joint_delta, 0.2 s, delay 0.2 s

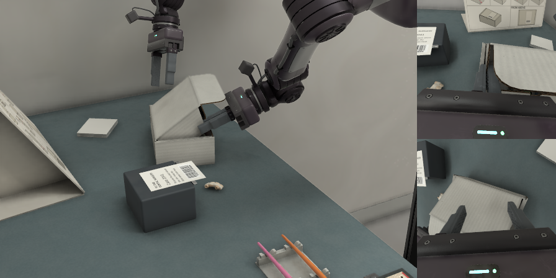R joints 96 36 -118 78 -42 21 -62, 610 -140 159, 14 43 -89, 39 -85 -34, 76. L joints 75 11 -128 96 -12 -83 -39, 526 3 93, 92 4 -40, 5 -100 3, 2. Torso joints 800. Base. Camera 634 1098 614, -10 -89 -45, -99 12 -3

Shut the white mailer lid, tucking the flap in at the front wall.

R408296476207504677461515 L501498497501502497502498 B500500500
